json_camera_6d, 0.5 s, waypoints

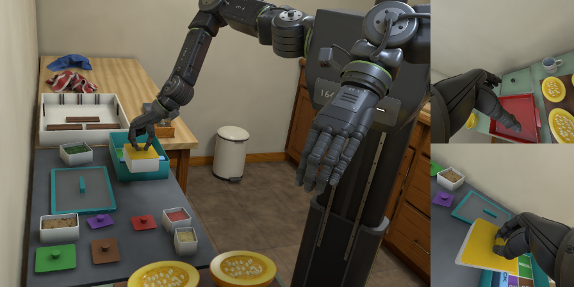R -220 9 1202, -12 92 37, -99 -8 -12, 10, tips 13 25 104, 21 47 105, 6 49 105, -8 36 47, -18 35 43. L 142 35 553, -12 91 40, 61 -25 75, 81, tips 13 10 103, 18 -89 104, 3 -90 105, -11 -90 102, -24 -88 86. Base. Camera 1511, 12 -91 -40
{"right": {"position": [-0.220, 0.009, 1.202], "rotation": [0.077, 0.384, -0.920, -0.990, -0.077, -0.116], "gripper": 0.010, "thumb": [0.013, 0.025, 0.104], "index": [0.021, 0.047, 0.105], "middle": [0.006, 0.049, 0.105], "ring": [-0.008, 0.036, 0.047], "little": [-0.018, 0.035, 0.043]}, "left": {"position": [0.142, 0.035, 0.553], "rotation": [-0.781, -0.333, 0.529, 0.614, -0.250, 0.749], "gripper": 0.081, "thumb": [0.013, 0.010, 0.103], "index": [0.018, -0.089, 0.104], "middle": [0.003, -0.090, 0.105], "ring": [-0.011, -0.090, 0.102], "little": [-0.024, -0.088, 0.086]}, "base": [0.000, 0.000, 0.000]}

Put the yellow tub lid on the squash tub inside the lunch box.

{"right": {"position": [-0.254, -0.058, 1.341], "rotation": [0.075, 0.387, -0.919, -0.990, -0.079, -0.114], "gripper": 0.000, "thumb": [0.014, 0.038, 0.101], "index": [0.019, 0.040, 0.103], "middle": [0.005, 0.042, 0.103], "ring": [-0.008, 0.035, 0.047], "little": [-0.018, 0.034, 0.044]}, "left": {"position": [0.142, 0.035, 0.553], "rotation": [-0.781, -0.333, 0.528, 0.614, -0.250, 0.749], "gripper": 0.081, "thumb": [0.013, 0.010, 0.103], "index": [0.018, -0.089, 0.104], "middle": [0.003, -0.090, 0.105], "ring": [-0.011, -0.090, 0.102], "little": [-0.024, -0.088, 0.086]}, "base": [0.000, 0.000, 0.000]}
